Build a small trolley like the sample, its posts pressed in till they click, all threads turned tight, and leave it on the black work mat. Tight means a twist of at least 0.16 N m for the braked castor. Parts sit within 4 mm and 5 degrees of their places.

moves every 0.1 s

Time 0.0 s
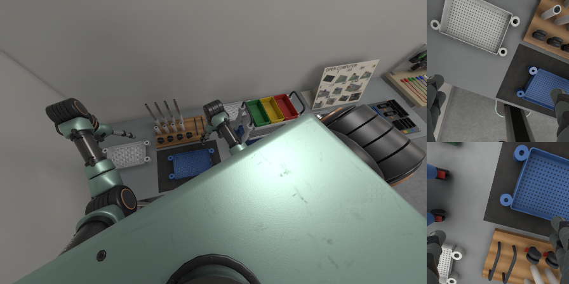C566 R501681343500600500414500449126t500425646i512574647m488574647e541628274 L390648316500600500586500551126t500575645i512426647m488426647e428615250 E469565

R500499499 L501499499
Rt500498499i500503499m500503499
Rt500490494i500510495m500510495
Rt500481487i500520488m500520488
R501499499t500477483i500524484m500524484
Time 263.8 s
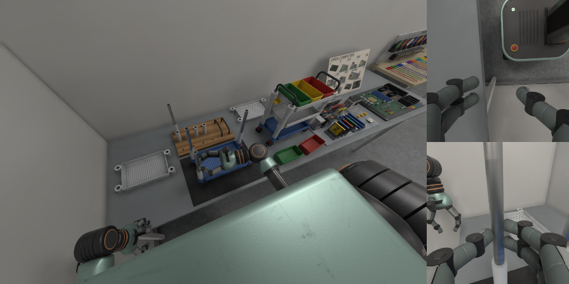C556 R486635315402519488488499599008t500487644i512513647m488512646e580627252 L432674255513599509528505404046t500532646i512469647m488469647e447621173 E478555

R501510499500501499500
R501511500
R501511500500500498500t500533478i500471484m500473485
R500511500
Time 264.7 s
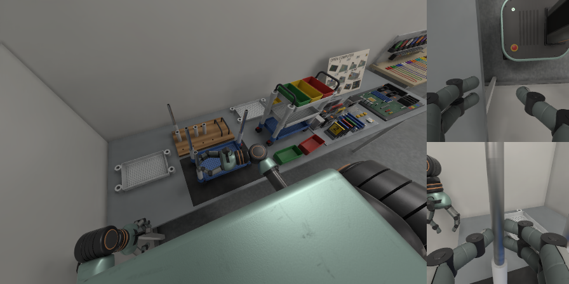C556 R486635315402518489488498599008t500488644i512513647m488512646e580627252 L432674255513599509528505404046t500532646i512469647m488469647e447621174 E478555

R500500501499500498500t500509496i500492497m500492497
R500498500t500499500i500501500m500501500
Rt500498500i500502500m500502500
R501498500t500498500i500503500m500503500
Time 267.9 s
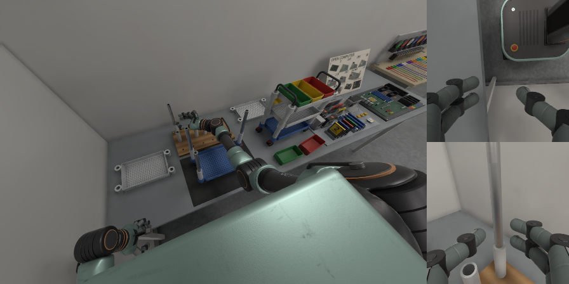C556 R451649392410519539539500592029t500476646i512523647m488523646e534619298 L432674254513599509528505404046t500532646i512469647m488469647e447621173 E478555

R482500506501499501500
R484501506
R488501505
R493500502
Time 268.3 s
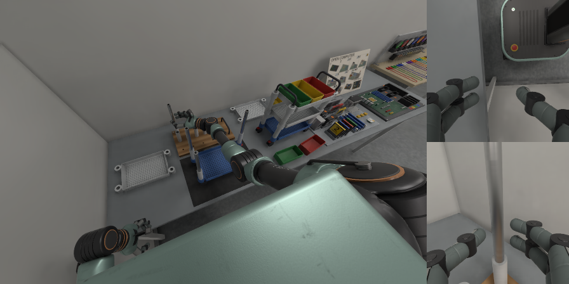C556 R444650394409517538539500592029t500476646i512523647m488523646e530613304 L432674254513599509528505404046t500532646i512469647m488469647e447621173 E478555

R498499500
hold
Rt500504500i500495500m500497501
Rt500505500i500494500m500496501
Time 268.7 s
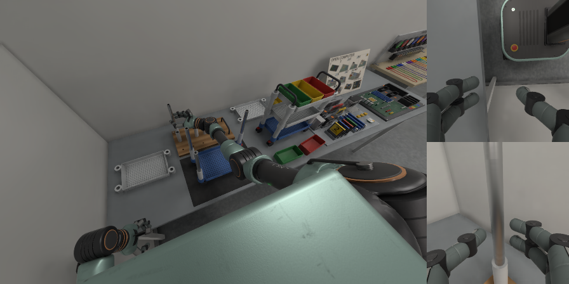C556 R444650395409518538539500592026t500478646i512522647m488522647e529612305 L432674254513599509528505404046t500532646i512469647m488469647e447621173 E478555

Rt500505500i500494500m500495500
Rt500505500i500494500m500494500
Rt500505500i500494500m500494500
Rt500505500i500494500m500494500
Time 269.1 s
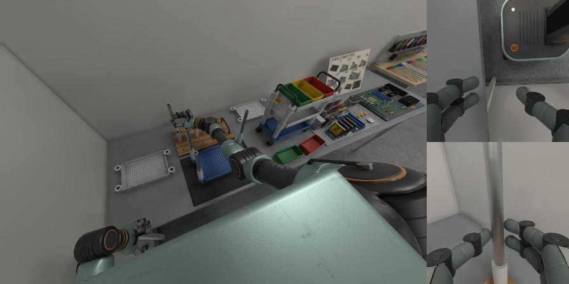C556 R444650395409518538539500592014t500484646i512515647m488515647e529612305 L432674254513599509528505404046t500532646i512469647m488469647e447621173 E478555

Rt500505500i500494500m500494500
Rt500500499i500499499m500494499
Rt500514494i500488495m500489496
Rt500528485i500478489m500479490
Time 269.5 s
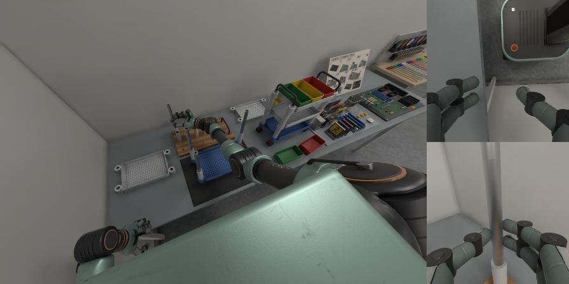C556 R444650395409518538539500592010t500485646i512513647m488512647e529612305 L432674254513599509528505404046t500532646i512469647m488469647e447621173 E478555

Rt500538476i500471484m500472484
Rt500536476
Ri500470484m500472484
Rt500535477
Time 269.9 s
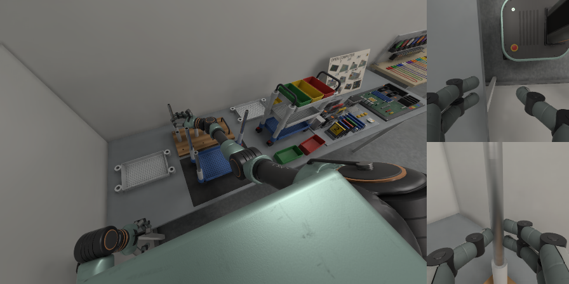C556 R444650395409518538539500592008t500487645i512513647m488512647e529612305 L432674254513599509528505404046t500532646i512469647m488469647e447621173 E478555

Rm500471484
R500497499
R501488499
R502476499
R507465497502498500500
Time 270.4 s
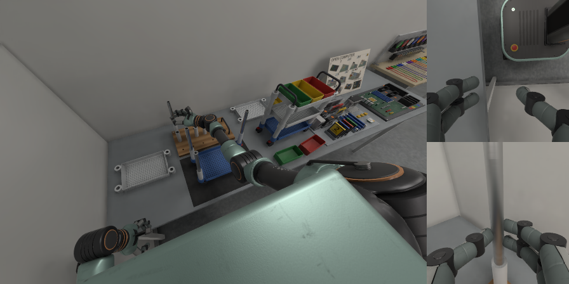C556 R444644395409518538538500592008t500487645i512513647m488512647e530614303 L432674254513599509528505404046t500532646i512469647m488469647e447621172 E478555

R513457494504497499500
R519452490504496499500
R522451486503495499500
R526451482503495499500
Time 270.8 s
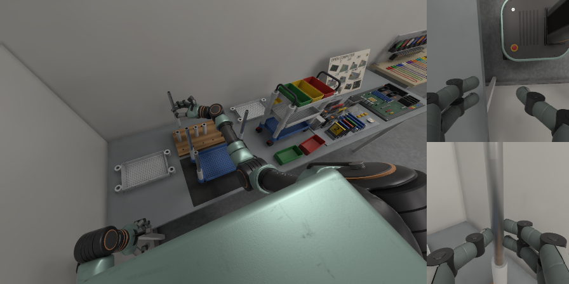C556 R452625390407518533533494594008t500487645i512513647m488512647e535619298 L432674254513599509528505404046t500532646i512469647m488469647e447621173 E478555

R528454479503495498500
R530459476502494498500
R532461474501494498500
R535465471500493498500
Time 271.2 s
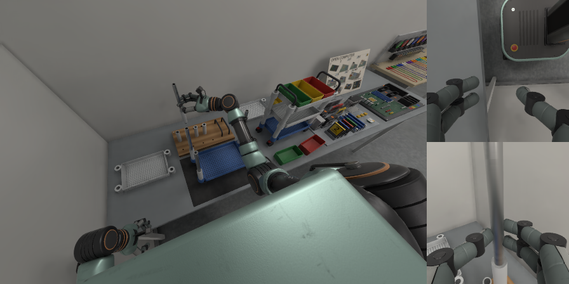C556 R464609381406521527526491596008t500487645i512513647m488512647e545623295 L432674254513599509528505404046t500532646i512469647m488469647e447621173 E478555

R538470469499493498500
R541477468499492499500
R544483468499492500500
R546489467499491501500
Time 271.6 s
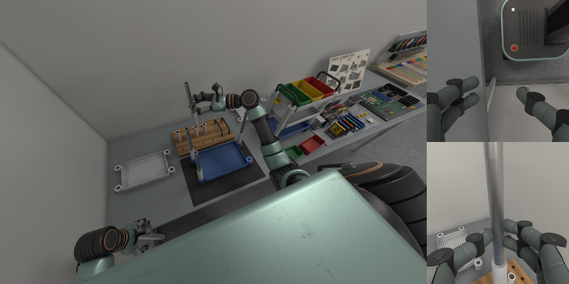C556 R481601368404523517516492598008t500487645i512513647m488512647e565623294 L432674254513599509528505404046t500532646i512469647m488469647e447621173 E478555

R546494467498491502500
R545499467498491502500
R545504468498491502500
R545509469498491501500
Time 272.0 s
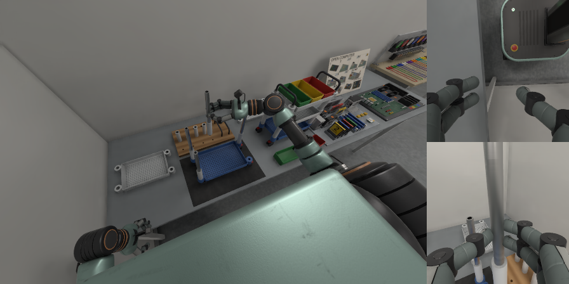C556 R499602354402521504503495600008t500487645i512513647m488512647e595613289 L432674254513599509528505404046t500532646i512469647m488469647e447621173 E478555

R545514472498491501500
R544518474498491501500
R544521476498491502500
R545524479498491502500
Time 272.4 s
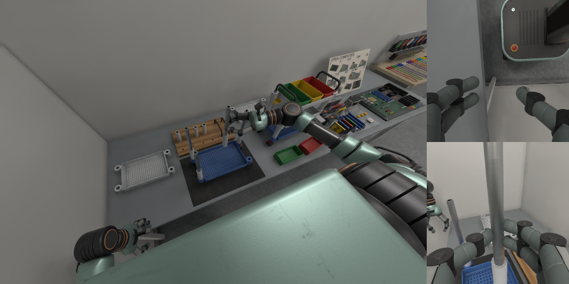C556 R517610344402520492491498600008t500487645i512513647m488512647e618591284 L432674254513599509528505404046t500532646i512469647m488469647e447621173 E478555

R545525482499491503500
R547524487499490502500
R547522491500489502500
R546520497500487501500
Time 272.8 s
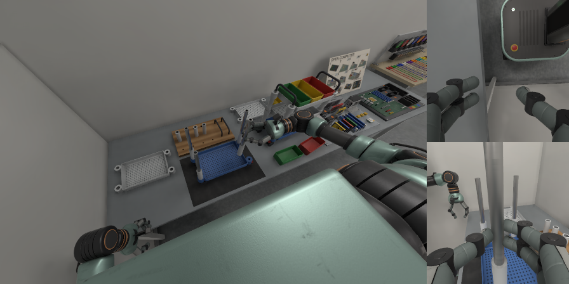C556 R537620339404517478478499597008t500487645i512513647m488512647e623583283 L432674254513599509528505404046t500532646i512469647m488469647e447621173 E478555

R541518501500487500500
R532515504500488499500
R522512503500491499500t500534478m500471483
R511507502500494500500
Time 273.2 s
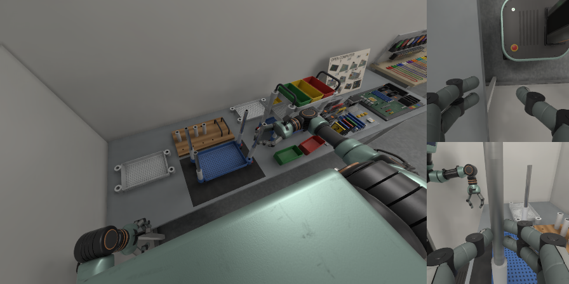C556 R550626340408518465464499593008t500487645i512513647m488512647e616594285 L432674254513599509528505404046t500532646i512469647m488469647e447621173 E478555

hold
hold
hold
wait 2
R498498499
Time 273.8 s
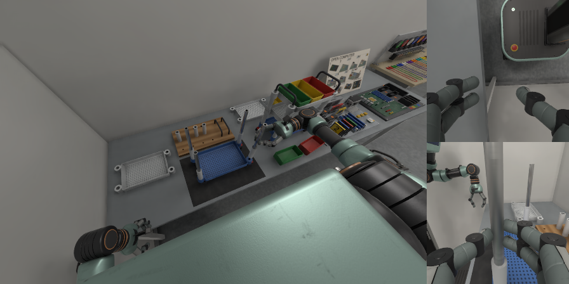C556 R550627340409517463462499593008t500487645i512513647m488512647e614596286 L432674254513599509528505404046t500532646i512469647m488469647e447621173 E478555

R498498498
hold
hold
hold
R499503499500500499500
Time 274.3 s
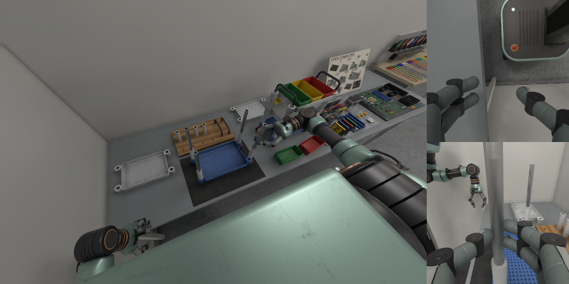C556 R550626340409517463462499593008t500487645i512513647m488512647e615596286 L432674254513599509528505404046t500532646i512469647m488469647e447621173 E478555

R499507499
R499509499500500499500
R499508499501500499500
hold
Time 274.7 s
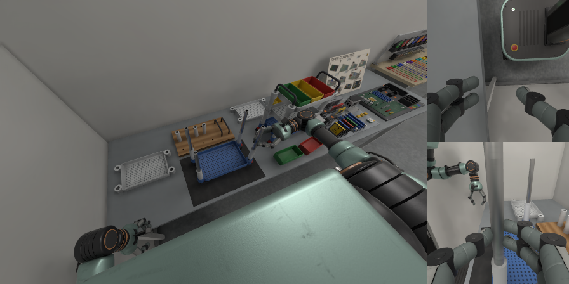C556 R550630340409519463462499593008t500487645i512513647m488512647e613598286 L432674254513599509528505404046t500532646i512469647m488469647e447621173 E478555

hold
hold
R500500499
R500502499
R499504499
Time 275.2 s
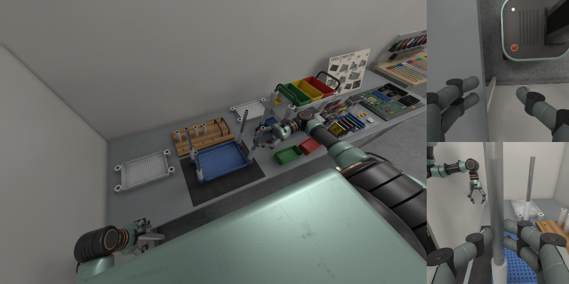C556 R550631340409519463462499593008t500487645i512513647m488512647e612599286 L432674254513599509528505404046t500532646i512469647m488469647e447621173 E478555

R499504499
R499505499
R500505498
R500505498
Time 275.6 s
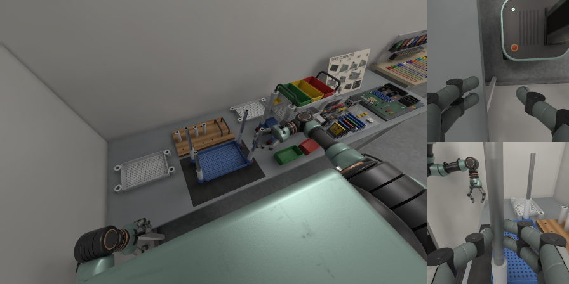C556 R550634340409519463463499593008t500487645i512513647m488512647e611600286 L432674254513599509528505404046t500532646i512469647m488469647e447621173 E478555

R500504499
R499502499
hold
R500499499
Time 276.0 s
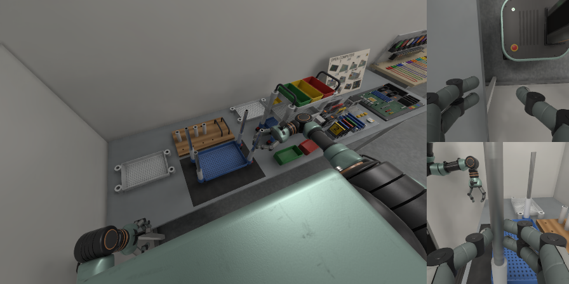C556 R550634340409519463462498593008t500487645i512513647m488512647e610601286 L432674254513599509528505404046t500532646i512469647m488469647e447621173 E478555

hold
hold
hold
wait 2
R499500499
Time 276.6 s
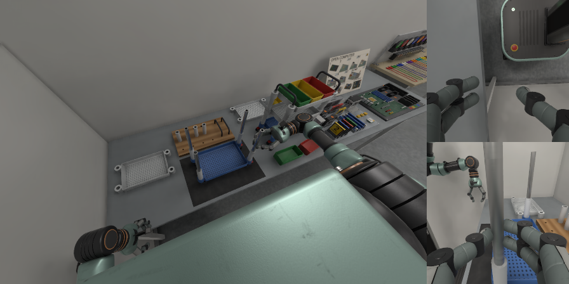C556 R550634340409519463462499593008t500487645i512513647m488512647e610601286 L432674254513599509528505404046t500532646i512469647m488469647e447621173 E478555

R499503499
R500506499
R500507499
R500508499
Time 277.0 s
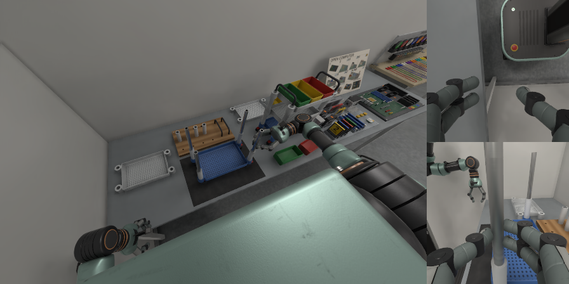C556 R550635341409518463462498593008t500487645i512513647m488512646e610602287 L432674255513599509528505404046t500532646i512469647m488469647e447621174 E478555

R500509500
hold
R500509499
hold
hold
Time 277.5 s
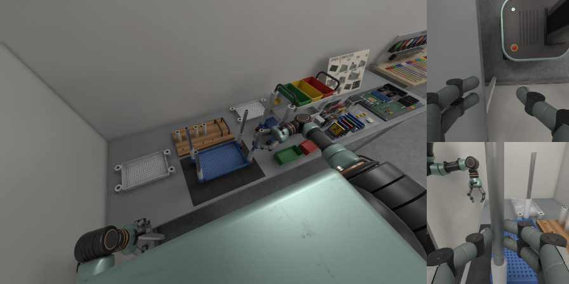C556 R550635341409518463462498593008t500487645i512513647m488512646e609602287 L432674255513599509528505404046t500532646i512469647m488469647e447621174 E478555

R500504499 L505501493497499499500t500507500i500493500m500493500
R500500499t500527485i500477489m500478490 L510504483494498497500t500516500i500485500m500485500
R500498499t500510496i500492497m500492497 L517507471490498495500t500523500i500477500m500477500
R500496499t500499500i500501500m500501500 L521509463487497494500t500526500i500473500m500473500
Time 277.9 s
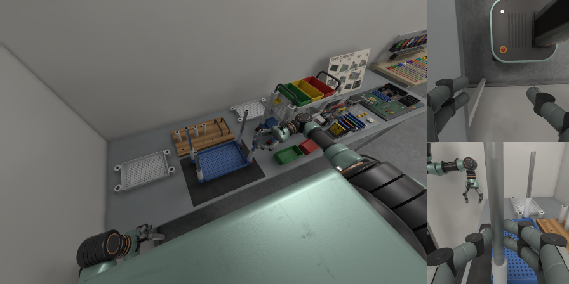C556 R550635340409519463462499593009t500487645i512513647m488513647e610601286 L436676248517599502529497404072t500545646i512456647m488456647e449619171 E478555

Rt500498500i500502500m500502500 L524509457486496493500t500529499i500472499m500473499
R500496499t500497500i500503500m500503500 L525509455486496493500t500525497i500475497m500472496
R505496501t500497500i500503500m500503500 L526509453485497493500t500527490i500473490m500473490
R513496503t500491500i500508499m500509499 L526508454485497494500t500523488i500476488m500476488
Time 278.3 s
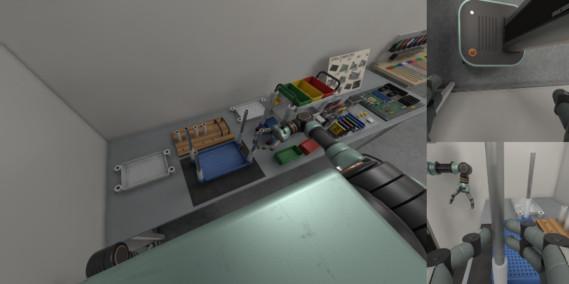C556 R550634341409519463462499593016t500483645i512517647m488516647e611600286 L446680230526595484533475409126t500577643i512424644m488423644e457614165 E478555

R521497503500499499500t500493500m500507499 L527508453484497493500t500517490m500484490
R525499498501497497500m500505500 L526507455485496493500t500510493
R524505486502493494500i500502500 L526507454485496494500
R520511473504490491500 L526507454485497494500t500501499
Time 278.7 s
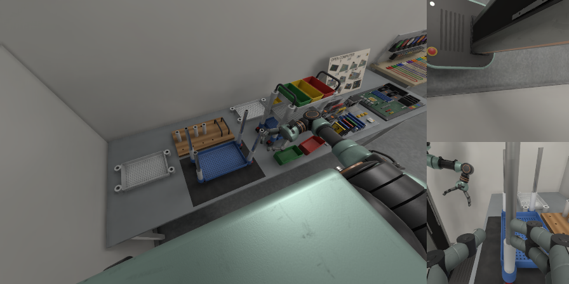C556 R560634339412523460458499591029t500476645i512523646m488523647e613597287 L457682210536587465535453419126t500595633i512408635m488407635e464607160 E478555

R513516465504488489500 L525506457486497494500i500499499
R507519463504487488500 L523505461487497495500
R499520465504487489500 L518504470490498496500
R495521466504487489500 L512503479493499497500
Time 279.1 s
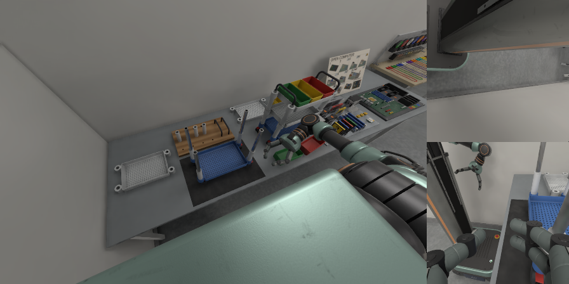C556 R563643324426540446441502581029t500476645i512523646m488523647e618591283 L468685193544576451533436431126t500594633i512407634m488407634e469603158 E478555

R491521466505487488500 L506501488
R489521466505487487500
R487521466505488488500 L499500499499500500500
R487521466505488488500
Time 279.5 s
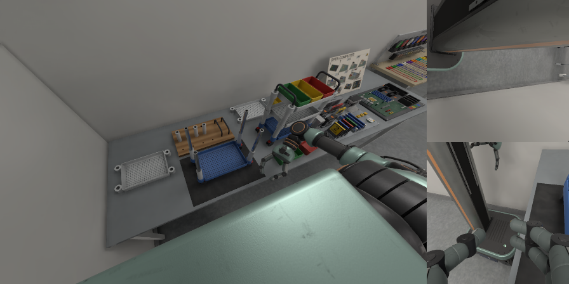C556 R560653309445556437429508570029t500476645i512523646m488523647e620591278 L469685191544574449533434432126t500594633i512407634m488407634e470602158 E478555

R487520465506488489500
R488519465506489489500
R488519463507490489500
R489519462507490490500
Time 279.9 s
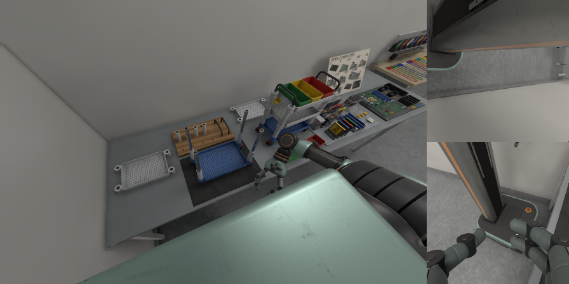C556 R556661295465568436421514559029t500476645i512523646m488523647e619596271 L469685191544574449533434432126t500594633i512407634m488407634e470602158 E478555

R491517461508490490500
R493515462508491491500
R494512467508493492500
R495510471507495493500
